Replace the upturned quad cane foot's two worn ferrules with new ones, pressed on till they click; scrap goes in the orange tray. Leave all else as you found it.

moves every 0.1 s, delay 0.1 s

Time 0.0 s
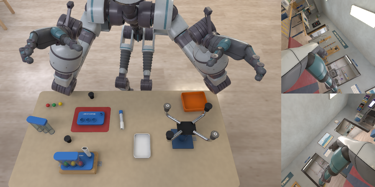C556 R433603361554482418417472452119t521486652i530630654m506630655e387729426 L570611351470485406405503530119t521513652i530370654m506370654e608724425

hold
B497499500
B490496500
B479491500
B467487499
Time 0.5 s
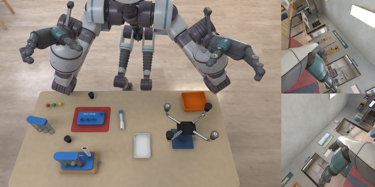C556 R433604363554483418417472452119t521486652i530630654m506630655e387729427 L570611353470485406405502530119t521513652i530370654m506370654e607724426

B456483499
B448479499
B442476500
B437475499
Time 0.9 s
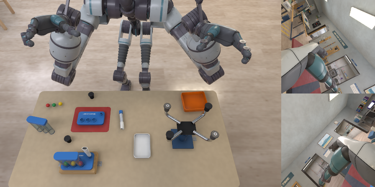C556 R427603386554482417417472452119t521486652i530630654m506630655e381730450 L564611375469485406405503531119t521513652i530370654m506370654e601724449

B434474499
B433473499
B434473499
B437475499
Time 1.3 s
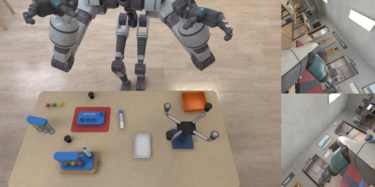C556 R420603410554482417417472452119t521486652i530630654m506630655e375730471 L557610400469485406405503531119t521513652i530370654m506370654e595724470

B443477499
B450480499
B458483499
B467487500
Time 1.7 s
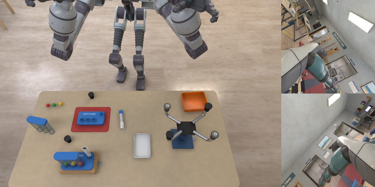C556 R413603434553482417417472452119t521486652i530630654m506630655e368730496 L550610423469485406405503531119t521513652i530370654m506370654e589724494

B478491500
B490496500
hold
hold
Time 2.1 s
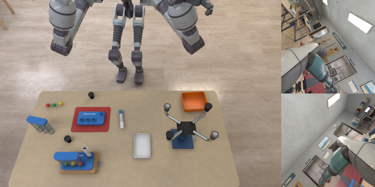C556 R411603443553482417417472452119t521486652i530630654m506630655e366729507 L548610432469485406405503531119t521514652i530370654m506370654e586724504

hold
hold
hold
hold
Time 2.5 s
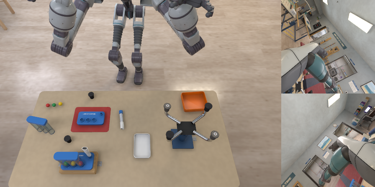C556 R411603442553482417417472452119t521486652i530630654m506630655e366729506 L548610431469485406405503531119t521514652i530370654m506370654e586724504

hold
hold
Li499500500m500504500
Li497500500m500529496
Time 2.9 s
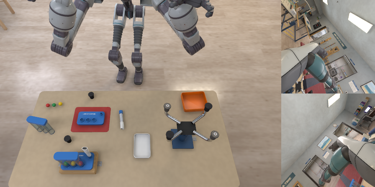C556 R411603442553482417417472452119t521486652i530630654m506630655e366729506 L548611431469485406405503531119t521514652i530370654m506371654e586724504

Li494500499m501562475
Li493500499m502562452
Lm502538449
Lm502514470
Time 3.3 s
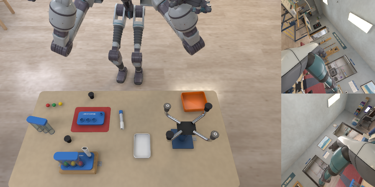C556 R411603442553482417417472452119t521486652i530630654m506630655e366729507 L548611431469485406405503531089t521514652i523371653m507438617e586724504

Lm501504490
Lm500502494
hold
Lm500500496
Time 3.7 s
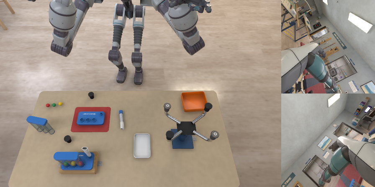C556 R411603442553482417417472452119t521486652i530630654m506630655e366729507 L548611431469485406405503531085t521514652i522371653m508446594e586724504

hold
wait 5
L499509494t500498501i500509502
L497519486502501499500t500494501i500513502
L495532476506502498500t500491501i500514501e501515509
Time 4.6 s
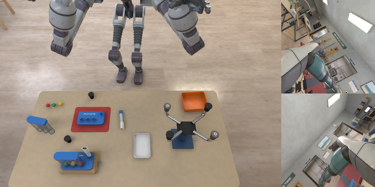C556 R411603442553482417417472452119t521486652i530630654m506630655e366729507 L548613429469485406405503531082t521513652i522376654m508445593e586725504

L494538471510503497500t500489501i500511500e504511510
L495541469515505495500t500489501i500510500e507504508
L495538470518506493500i500510500e509495505
L495536471520507492500t500496498i500511500e510488501
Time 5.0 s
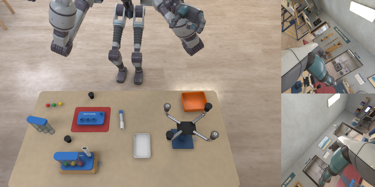C556 R411603442553482417417472452119t521486652i530630654m506630655e366729506 L546628418464501407407502536060t522499654i522392654m508445593e587729508

L494534472521507491500t500494499i500505500
L494534472521508490500t500491500i500504500
L494534471521507490500t500490500
L494535471521507490500t500490500
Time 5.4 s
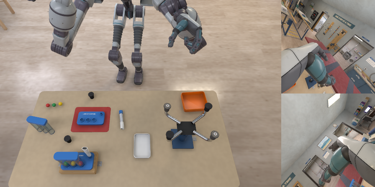C556 R411603442553482417417472452119t521486652i530630654m506630655e366729506 L543645405457535417412502547046t522489653i522401654m508445593e590723506

L494534471520507489500t500491500i501511499m500500499e499481490
L494535471520507488500t500501500i500501500m500501500e498480489
L494534470519507488500t500499500i499498500e495480486
L493536470519507488500m500500501
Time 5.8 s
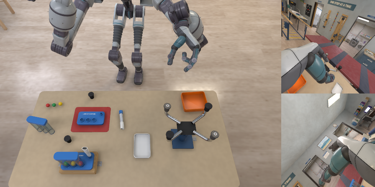C556 R411603442553482417417472452119t521486652i530630654m506630655e366729507 L540659395457560432416501555038t522484653i522405654m508446593e589718503

L493536469518507488500
L494536471515506489500
L494536473511505492500
L494533477507503494500
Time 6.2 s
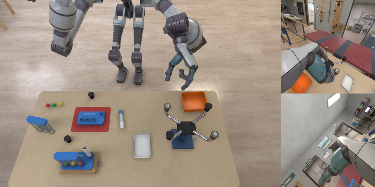C556 R411603442553482417417472452119t521486652i530630654m506630655e366729506 L538674384462579452422500563038t522483653i521402654m508446593e584712497

L496528482504501496500
L497520488e497503500
L498514493
L499507497500500500500
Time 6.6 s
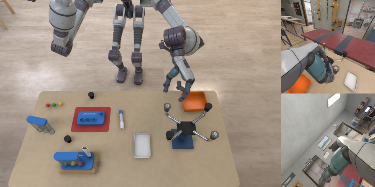C556 R411603442553482417417472452119t521486652i530630654m506630655e366729507 L536685377465583458423500564038t522483653i521402654m508446593e581713495

hold
hold
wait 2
L498503497t500498500i500501500
L495507494t500494500i500505500
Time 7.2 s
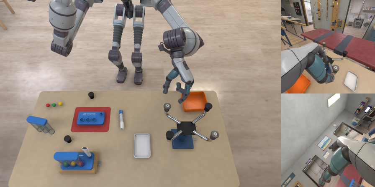C556 R411603442553482417417472452119t521486652i530630654m506630655e366729507 L536686377465584458423500564038t522483653i521402654m508446593e581713495

L492513490
L491515489i501505500
L491517489t500496500i501504500
L492516490i501504500
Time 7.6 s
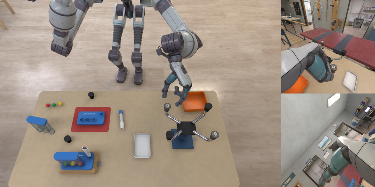C556 R411603442553482417417472452119t521486652i530630654m506630655e366729507 L534690374465584458423500564030t522477653i522407654m508446593e578715494

L494514492t500496500i500504500
L495512494t500496500i500504500
L496509496t500496500i500504500
L497506497t500496500i500504500
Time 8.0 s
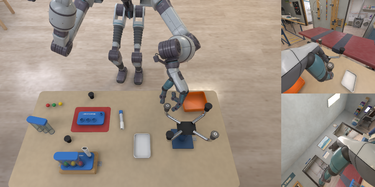C556 R411603442553482417417472452119t521486652i530630654m506630655e366729507 L531696370465584458423500564024t521473653i522412654m508446593e576717493

Lt500496500i500504500
Lt500496500i500504500
L500500500t500496500i501504500
Lt500495500i501504500
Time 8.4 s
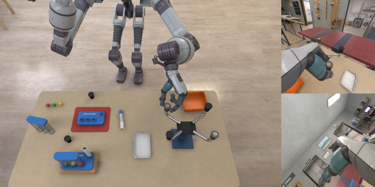C556 R411603442553482417417472452119t521486652i530630654m506630655e366729507 L530697369465584458423500564017t522468653i523416654m508446593e575718493

Li500504500
Lt500495500i500499500
Lt500496500
Lt500499500i500501500
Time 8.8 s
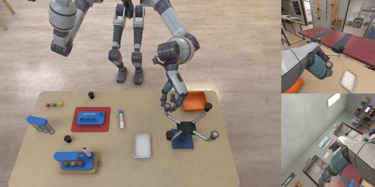C556 R411603442553482417417472452119t521486652i530630654m506630655e366729507 L530697369465583458423500564010t522463654i523418655m508446593e575718493

Lt500491497i501511498m500500498
Lt502482494i503520495m500501496
Lt502476491i504525491
L500499501m500500496
L501497501t503476492i504524492m500500496
L501492501m500500496
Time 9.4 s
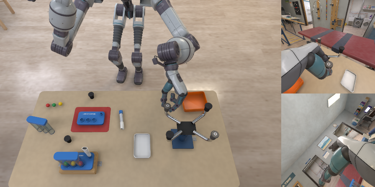C556 R411603442553482417417472452119t521486652i530630654m506630655e366729507 L530697369465584458423500564006t521460652i523421654m509446588e575718493

L501485501m500500496
L500476501e500487494
L500470502m500500496e500483493
L500475501
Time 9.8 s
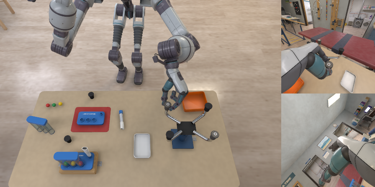C556 R411603442553482417417472452119t521486652i530630654m506630655e366730506 L530691370465583457423500564006t521460653i525422655m509446584e575714491

L501478500m500500497
L506485505t504476492m500499497
L514494513500499500500
L525507521500497500500
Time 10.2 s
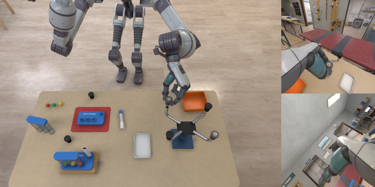C556 R411603442553482417417472452119t521486652i530630654m506630655e366730507 L532683371465584458423500564006t521460653i525422655m509445579e576711491

L534520527500494500500
L539533530500490500500e534521533
L541540530500487500500
L540545528500486500500
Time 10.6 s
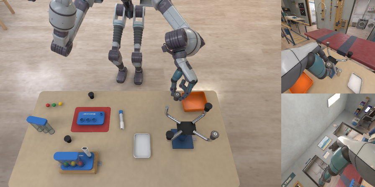C556 R411603442553482417417472452119t521486652i530630654m506630655e366730507 L543690380468583455418500558006t521460653i525422655m509445579e585717499

L539547527501485500500
L537549525501485500500e523519534
L536548524501485500500e522517534
L533547523501486500500e519515532
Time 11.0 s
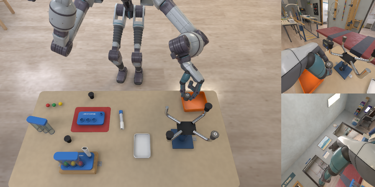C556 R411603442553482417417472452119t521486652i530630654m506630655e366729507 L559708391478583449408500540006t521460653i525422655m509445579e596726514

L530542521501489500500
L524537517501492499500
L519531514
L512524510500498500500t506476492m500499500
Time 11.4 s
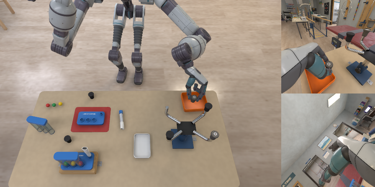C556 R411603442553482417417472452119t521486652i530630654m506630655e366729507 L572725399486583446403500525006t521460653i525422655m509445579e603731526

L508517506500499500500
L504510503501499500500
L501504501
hold
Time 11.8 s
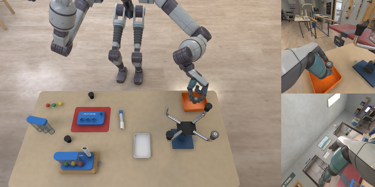C556 R411603442553482417417472452119t521486652i530630654m506630655e366729507 L575733402487583446403500523007t523461653i525422655m509444579e605733532

hold
hold
hold
L499507496
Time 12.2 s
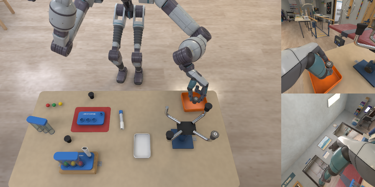C556 R411603442553482417417472452119t521486652i530630654m506630655e366729507 L575733402487584447403500523007t524461653i525422655m509444579e605734532

L498515493e498503500
L498523494
L499524498t502476492
L499520500
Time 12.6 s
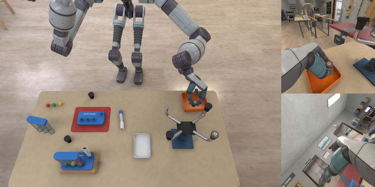C556 R411603442553482417417472452119t521486652i530630654m506630655e366729507 L575739400487584447403500523007t524461653i525422655m509444579e604735532

L500514500499500500500
L500507500
hold
hold
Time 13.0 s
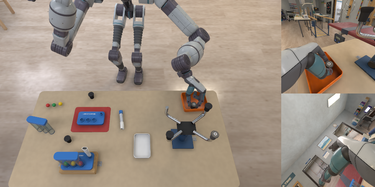C556 R411603442553482417417472452119t521486652i530630654m506630655e366729507 L575744400487583446403500523007t523461653i525422655m509444579e603737534

Lt502482494i502518494
L500500500500501500500t500494498i500506498
L500499500t500501500i500499500
hold
L500499500500501500500
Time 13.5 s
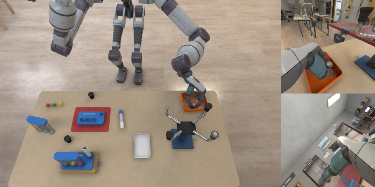C556 R411603442553482417417472452119t521486652i530630654m506630655e366729507 L574744400487583446403500524010t523463653i524420655m509444579e604737534

L500498500t500501500i500499500
L501494500t500502500i500498500
L501489500t500508500i499493500m500501504
L500486500t499511500i498490500m500500507
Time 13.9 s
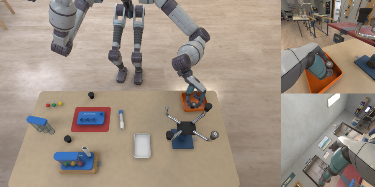C556 R411603442553482417417472452119t521486652i530630654m506630655e366729507 L575743400486583446403500525012t523464653i524418655m509444579e604737534

L499484500t499512500i498489500m500500507e502493495
L499479500t499511500i498490500m500500507e502490493
L498473500t500508500i499493500m500501506e501490491
L489472502500501500500t500505500m500501505e497493488
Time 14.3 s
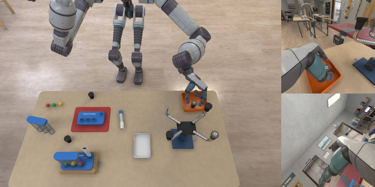C556 R411603442553482417417472452119t521486652i530630654m506630655e366729507 L574735400486583446403500525034t521479653i522404655m509445588e605733531

L477474504500502500500e492496485
L459479507501504500500m500500502e487501483
L445483509501507500500e483504481
L435490511501511500500e482507482
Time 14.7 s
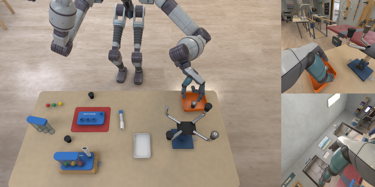C556 R411603442553482417417472452119t521486652i530630654m506630655e366729507 L566726402485583447404500527037t521482653i521402655m509446592e602732527

L435493510500514500500e483507486
L436497510500517500500e484507488
L438499510501518501500e485507490
L438501510501519501500e485507490
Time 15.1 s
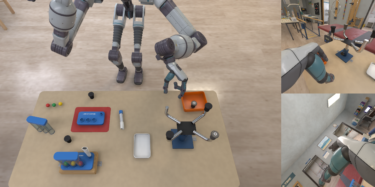C556 R411603442553482417417472452119t521486652i530630654m506630655e366729507 L540723406477584450410501544038t522482653i521402655m509446593e595735520

L438500509500520501500e484507489
L438502509500520500500e483508489
L438503509500519500500e481508488
L438503509500519501500e479507488
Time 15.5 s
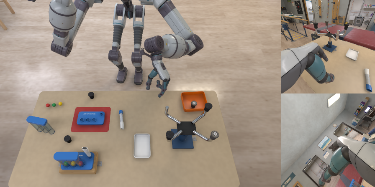C556 R411603442553482417417472452119t521486652i530630654m506630655e366730506 L514724410465584459425501566038t522482653i521402655m509446593e588738515

L438504509501519501500e478507487
L438504508501520501500e476506486
L438504508500520500500e475506485
L438504508500519501500e473506485
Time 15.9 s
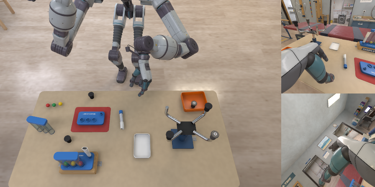C556 R411603442553482417417472452119t521486652i530630654m506630655e366729507 L489725414455584470444500583038t522482653i521402655m509446593e579740510

L437504508500518501500e471505485
L436504508500517501500e468504484
L436504508500515500500e465504484
L441506508500511500500e464506485
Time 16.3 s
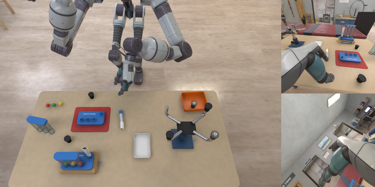C556 R411603442553482417417472452119t521486652i530630654m506630655e366729506 L463726418449584482467500594038t522482653i521402655m509446593e567742503

L446505507500508501500e465505487
L456507506500505501500e470505491
L466506505e476504494
L478507504
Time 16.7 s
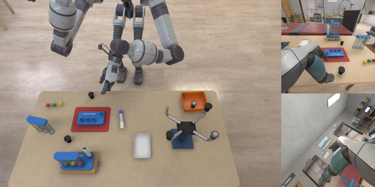C556 R411603442553482417417472452119t521486652i530630654m506630655e366729506 L441729421448584489479500598038t522482653i521402655m509446593e553744497

L487507502
L494505500
hold
hold
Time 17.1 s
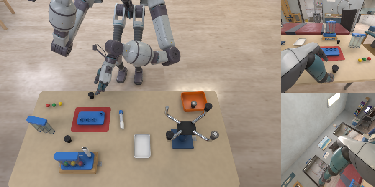C556 R411603442553482417417472452119t521486652i530630654m506630655e366729506 L435731422447584489480500598038t522482653i521402655m509446593e548745497

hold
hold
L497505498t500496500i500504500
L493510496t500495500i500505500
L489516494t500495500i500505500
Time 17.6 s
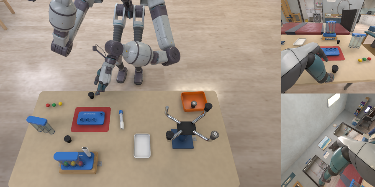C556 R411603442553482417417472452119t521486652i530630654m506630655e366729506 L434733421447584489480500598033t521479653i522405655m509446593e547746497

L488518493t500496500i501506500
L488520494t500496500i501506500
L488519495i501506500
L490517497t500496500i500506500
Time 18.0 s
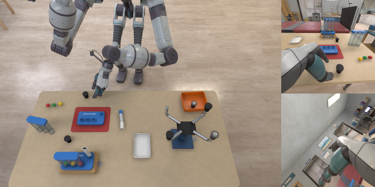C556 R411603442553482417417472452119t521486652i530630654m506630655e366729506 L429739419447584489480500598026t521475653i522411655m509446593e545748498

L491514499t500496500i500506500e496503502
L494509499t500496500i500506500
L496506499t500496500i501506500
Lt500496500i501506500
